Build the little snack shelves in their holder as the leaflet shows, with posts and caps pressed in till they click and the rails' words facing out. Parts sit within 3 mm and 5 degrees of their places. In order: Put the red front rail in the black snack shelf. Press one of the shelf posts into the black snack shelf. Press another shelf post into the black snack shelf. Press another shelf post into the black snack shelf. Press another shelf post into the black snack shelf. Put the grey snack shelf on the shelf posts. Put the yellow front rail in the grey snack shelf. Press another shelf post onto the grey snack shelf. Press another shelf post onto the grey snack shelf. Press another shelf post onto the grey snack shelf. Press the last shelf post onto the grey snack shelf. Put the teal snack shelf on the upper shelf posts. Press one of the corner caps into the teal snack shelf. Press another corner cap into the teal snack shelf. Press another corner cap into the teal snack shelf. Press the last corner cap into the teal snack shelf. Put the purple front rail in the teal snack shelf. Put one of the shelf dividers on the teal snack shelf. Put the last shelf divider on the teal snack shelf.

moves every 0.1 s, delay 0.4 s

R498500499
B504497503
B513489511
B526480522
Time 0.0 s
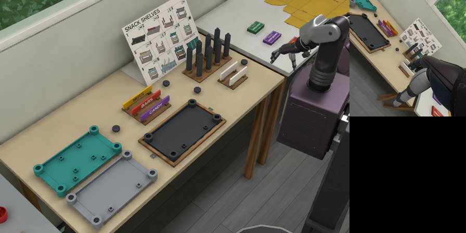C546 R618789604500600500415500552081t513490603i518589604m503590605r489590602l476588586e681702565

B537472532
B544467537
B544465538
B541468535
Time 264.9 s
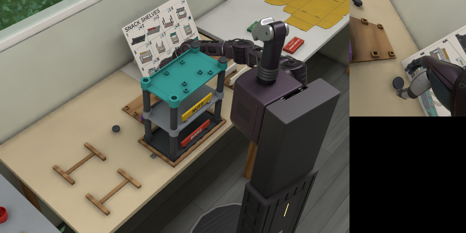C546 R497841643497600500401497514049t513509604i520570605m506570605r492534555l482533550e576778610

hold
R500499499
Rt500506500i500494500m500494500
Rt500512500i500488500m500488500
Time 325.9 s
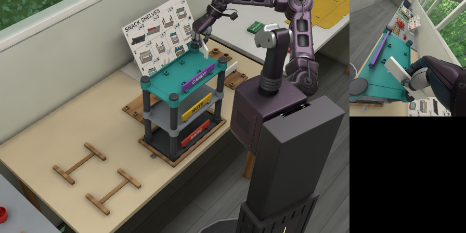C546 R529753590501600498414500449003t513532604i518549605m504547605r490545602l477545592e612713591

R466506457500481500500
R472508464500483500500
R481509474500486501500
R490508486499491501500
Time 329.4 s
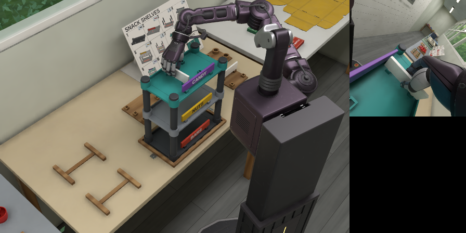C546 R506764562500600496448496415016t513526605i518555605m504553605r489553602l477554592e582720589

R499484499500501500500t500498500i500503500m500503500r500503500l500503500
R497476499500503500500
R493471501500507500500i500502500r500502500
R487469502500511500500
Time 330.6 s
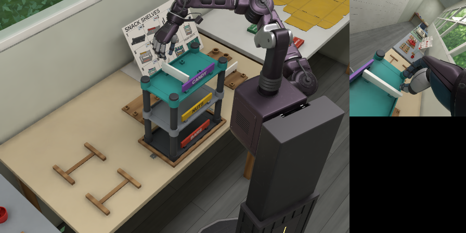C546 R498744565499600496430497429022t512523605i518557605m504557605r489557602l477558592e578709583

hold
R499502502499501500500
R498509520497508501500
R498525553494520504500
R505548593491534506500
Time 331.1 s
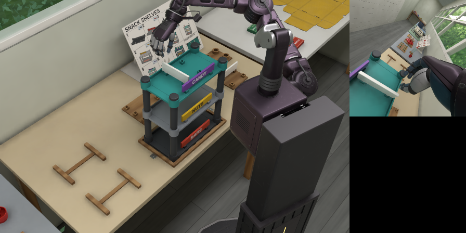C546 R497743565498600496429496430022t512523605i518557605m504557605r489557602l477558592e578709582

R522577629490546505500
R552607650491555502500
R588631650495559498500
R623641632500558493500
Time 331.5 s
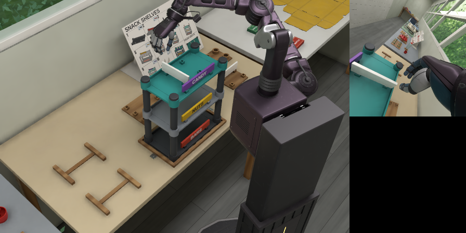C546 R496752583492599490415488449022t512523605i518557605m504557605r489557602l477558592e583716588

R643632601504551488500
R640609568506541486500
R609574538506528487500
R567541517504516491500
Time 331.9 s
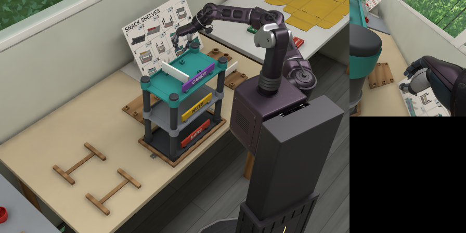C546 R525798639486598490403488522022t512523605i518557605m504557605r489557602l477558592e603742598

R526515505
R505503500
hold
hold
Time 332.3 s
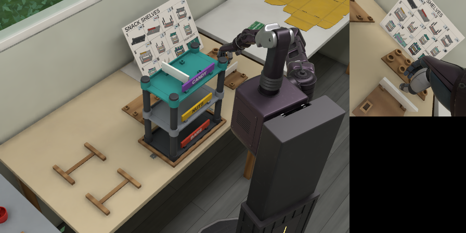C546 R570831659499600499420500560022t512523605i518557605m504557605r489557602l477558592e619755597

R500503498
R500508498
R500515498
R500519499
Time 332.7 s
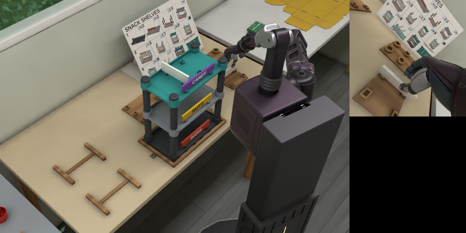C546 R571832660500600499420500561022t512523605i518557605m504557605r489557602l477558592e620756597

R500518499
R499513498
R500506498
hold
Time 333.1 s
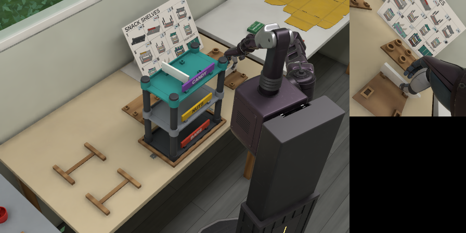C546 R572837659500600499420500560022t512523605i518557605m504557605r489557602l477558592e618760596

hold
R499499499t500507500i500495500m500495500r500495500l500495500
hold
Rt500507500i500495500m500495500r500495500l500495500
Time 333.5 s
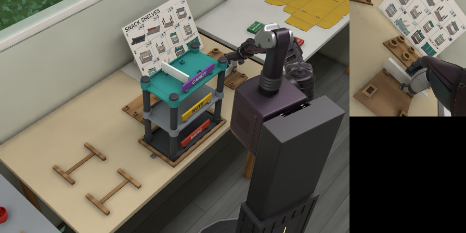C546 R572841659500600499420500560022t512523605i518557605m504557605r489557602l477558592e617764595

Rt500506500i500494500m500495500r500494500l500495500
Rt500506500i500495500m500495500r500495500l500495500
Rt500506500i500494500m500495500r500494500l500495500
Rt500501499i500499499m500495500r500494500l500495500
Rt501507498i500496499m500499500r500495500l500495500
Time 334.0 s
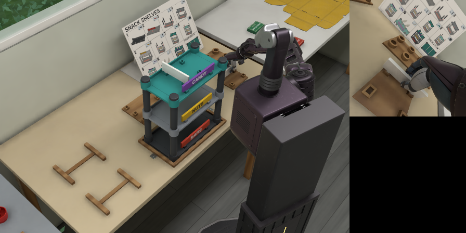C546 R571841659500600499420500560010t512529605i518551605m504552605r489552602l477553592e616764595

Rt501513496i499495498m500499499r500498499
Rt501518494i499493498m500499498r501498499
R500498499i499493497m500498498r501497499
R500494499t501516494i500492497r501497499
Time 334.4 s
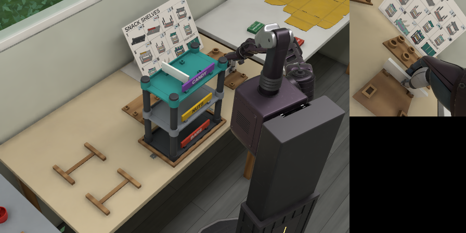C546 R571841659500600499420500560005t512530606i518548606m504547606r489545603l476547592e616764595

R499490499t501515494
R499488499l501499500
R500490499
R500493499
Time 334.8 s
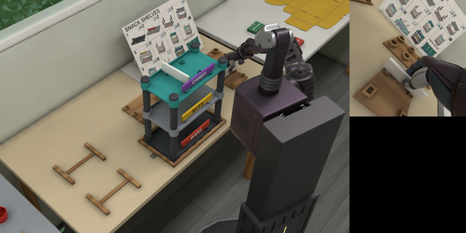C546 R572841659500600499420500560004t513532605i517548606m503548605r489545603l476545592e617763596

R500496498
R499497498
hold
R499498499
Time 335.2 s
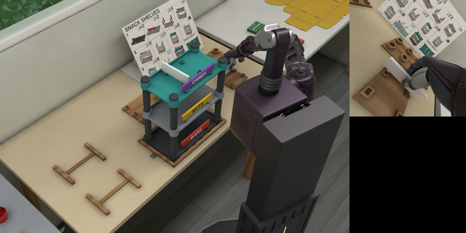C546 R572837659500600500420500560004t513532605i518549606m503548605r490545603l477544592e618760596

hold
hold
R500499498
hold
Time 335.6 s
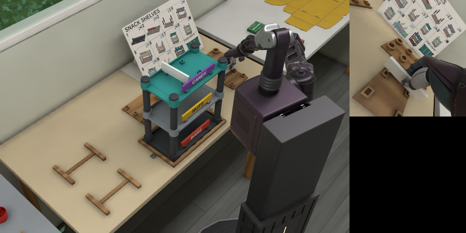C546 R571836659500600500420500560004t513532605i518549606m503548605r490545603l477544592e618760596

hold
R500492498500499500500
R500483498
R499469497501497500500t499514495
R499457496501496500500
R497447494500494500500
R496442491500493500500
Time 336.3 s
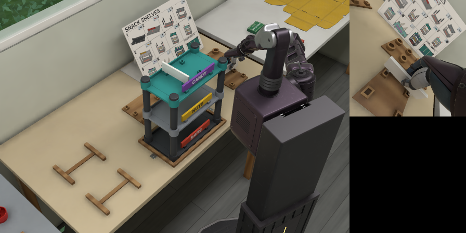C546 R571835659500600499420500560004t513532605i518549606m503548605r490545603l477544592e619757596

R493441487500492500500
R491441484500491500500
R490442480499489500500e509465494
R487444477499487500500e508470493
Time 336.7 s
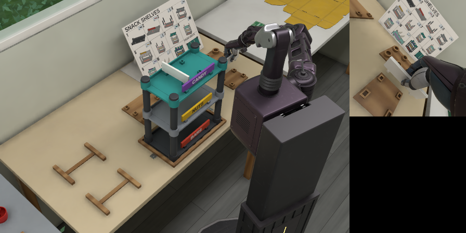C546 R571818658500600500416500555004t513532605i518549606m503548605r490545603l477544592e625744596

R484446472500485500500
R482449468500483500500
R480454465500481500500
R479458463499479500500
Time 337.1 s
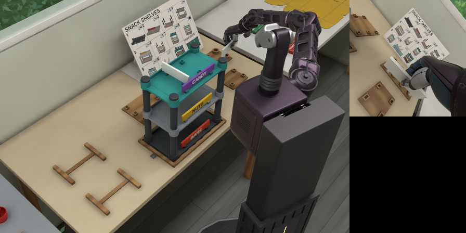C546 R568796652500600500410499544004t513532605i518549606m503548605r490545603l477544592e630731594

R477464463499478500500
R477469463499478500500m500499500r500496498
R477474463500479501500
R477477462500479501500
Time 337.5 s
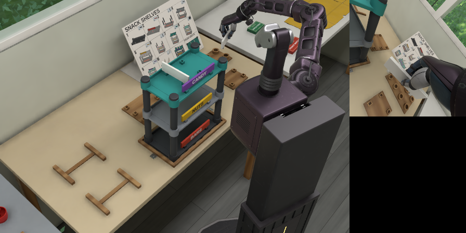C546 R561777640500600501402499522004t513532605i518549606m503548605r490545603l477544592e631723591

R477480462500479500500
R477482462500479500500
R476485462500479500500
R476487461499479500500
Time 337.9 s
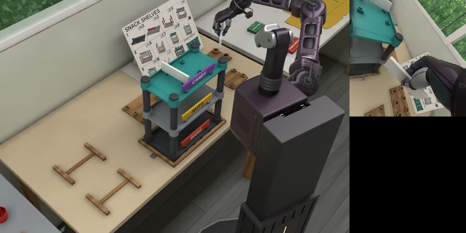C546 R552765626499600501400499493004t513532605i518549606m503548605r489544602l477544592e629719591

R475489460499479500500
R474490459500479500500
R473492458500479501500
R472494456500479501500e472493499
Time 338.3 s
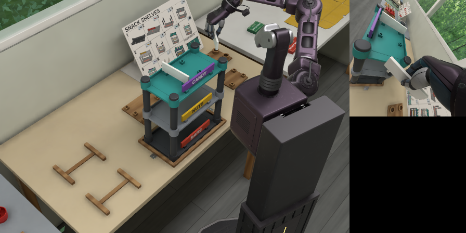C546 R543759612499600501406499465004t513532605i518549606m503548605r489544602l477544592e622716592

R472498455500480500500
R472500456500480500500
R476504463500482500500
R482506473500485501500
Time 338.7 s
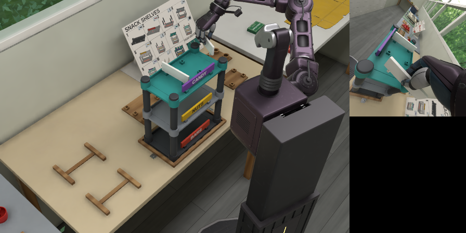C546 R533755596498600500420499440004t513532605i518549606m503548605r489544602l477544592e612714592

R490506485500490500500
R496504493500494500500
R499503497
R500503498t498514495m500498499
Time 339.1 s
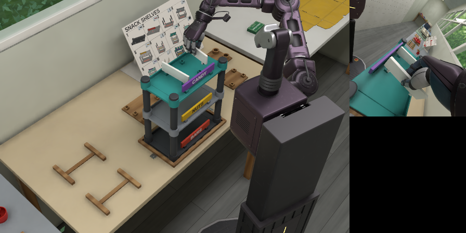C546 R523756581499600500438499421004t513532605i518549606m503548605r489544602l477544592e600714591

R500502498
R499501498
hold
hold
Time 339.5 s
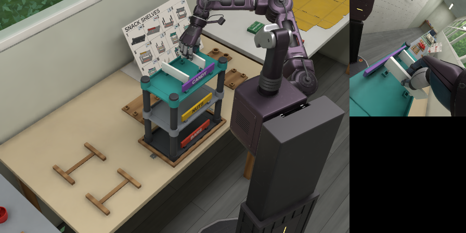C546 R521758578498600500444499417004t513532605i518549606m503548605r489544602l477544592e598715592

hold
R499501499499499500500
R499502499499499499500
R499502499499499498500
R499502499499499498500
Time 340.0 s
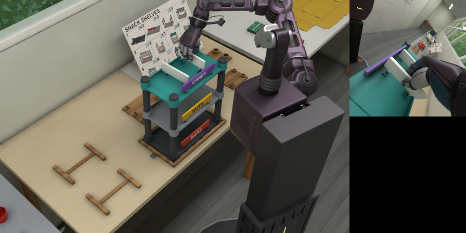C546 R521758578498600500444499417004t512532605i518549606m503547605r489544602l477544592e598715592

R499503499
R499504499
R499505499
R500506499
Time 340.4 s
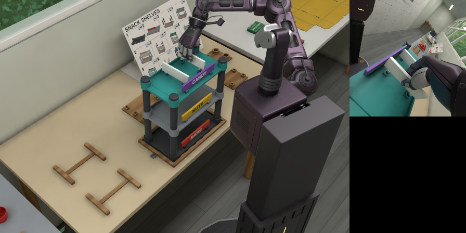C546 R521759578500600498446498416004t512532605i518549606m503547605r489544602l477544592e597716592

R500508498
R500509498
hold
hold
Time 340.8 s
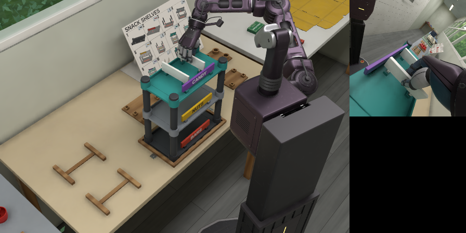C546 R521761579500600498446498416004t512532605i518549606m503547605r489544602l477544592e596717592

R499501499
hold
hold
Rt499507498i499496499m500499500r501498499
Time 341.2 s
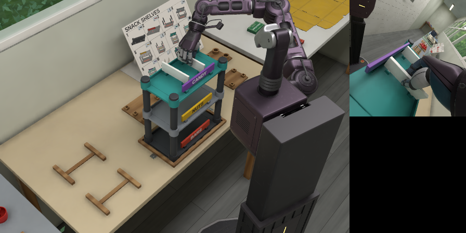C546 R521764579500600498446498416004t512532605i518549606m503547605r489544602l477544592e597718593

Rt501500500i500499500m500499500r500499500
Rt500498500i500502500m500502500r500502500l500502500
Rt500496500i500504500m500505500r500504500l500505500
Rt499492499i500507499m500508500r500509500l499511500
Rt500494499m500505500r500508500l500510500
Rt500497499i500502499m500502500r500506500l500507500
Ri500499500l500503500
R499496498
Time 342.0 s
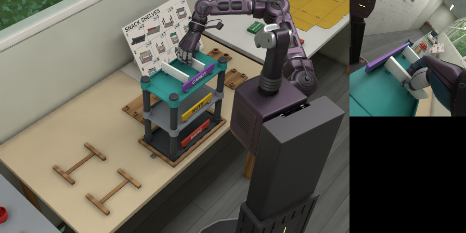C546 R521764579500600498446498416010t513529605i518552606m503551605r489547602l477547592e596718593

R499489498
R502480497500501500500t500488500i500512500m500513500r500512500l500512500
R507471496500503500500t500476500i500525500m500521500r501521500l500523498
R519467494500506500500t500475500i500524500m500524500r501520501l500523497
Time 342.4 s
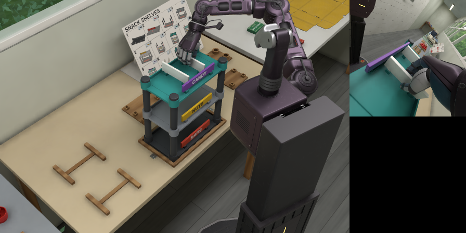C546 R521764579500600498446498416018t513524604i518555605m503554605r489554602l477556592e596718593

R533467492500509500500r500515500
R545470489500511500500t500493500r500509499
R552473487500512499500
R551476487500511499500
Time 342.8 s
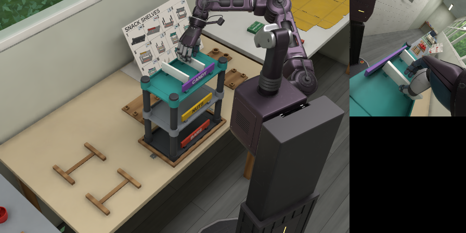C546 R523756578500600498444498417049t513509605i518571606m503569605r490569603l476573592e600713591

R546479488500509499500
R536483491500506499500
R526488493500504499500
R515492496
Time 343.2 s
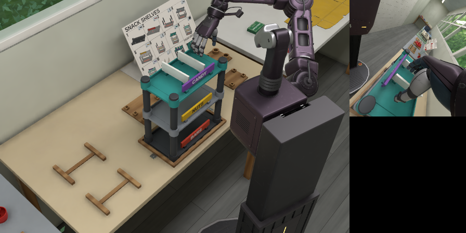C546 R541744574500600498432498427070t512498605i518580605m503580605r490581602l477581589e622708587

hold
hold
hold
hold
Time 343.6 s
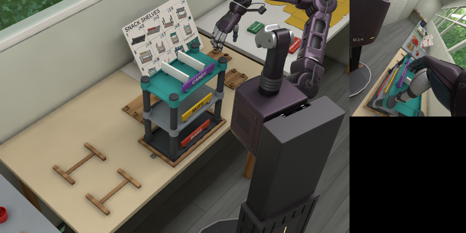C546 R554738571500600498426499433070t512498605i518580605m503580605r490582602l477581589e634707584

hold
hold
hold
R499501499
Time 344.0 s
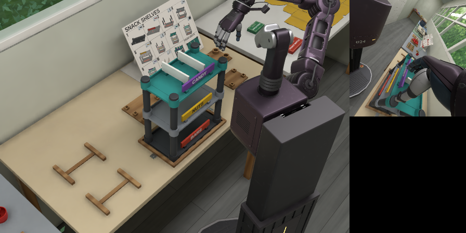C546 R555737571500600498426499433070t512498605i518580605m503580605r490582602l477581589e634707584

hold
hold
hold
hold
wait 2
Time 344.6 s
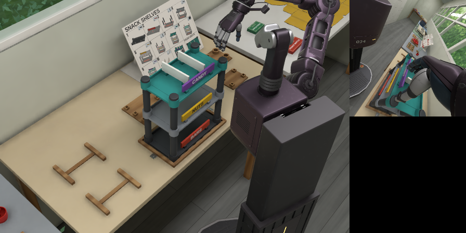C546 R555738571500600498426499433070t512498605i518580605m503580605r490582602l477581589e634708584

hold
hold
hold
hold
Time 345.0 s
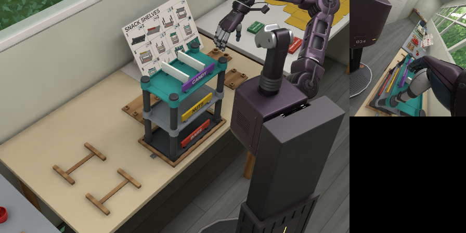C546 R555738571500600498426499433070t512498605i518580605m503580605r490582602l477581589e634708584

hold
hold
hold
hold
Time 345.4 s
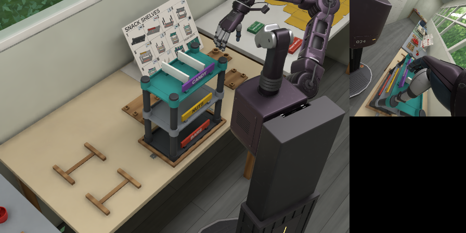C546 R555738571500600498426499433070t512498605i518580605m503580605r490582602l477581589e634708584

done
